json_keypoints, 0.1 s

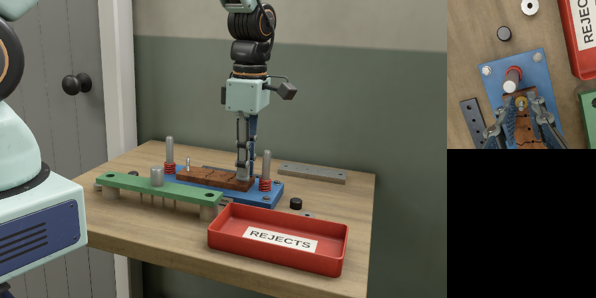R 483 -62 65, 0 -1 -100, -95 -32 0, 19. Base. Camera -134 -499 355, 74 59 -31, 63 -77 3
{"arm": {"points": [482.8, -60.8, 185.2, 501.1, -55.7, 65.2, 464.5, -67.9, 65.3]}, "base": [0.0, 0.0, 0.000]}

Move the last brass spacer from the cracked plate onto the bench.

{"arm": {"points": [482.6, -60.8, 197.2, 492.3, -58.7, 77.2, 473.3, -65.0, 77.3]}}
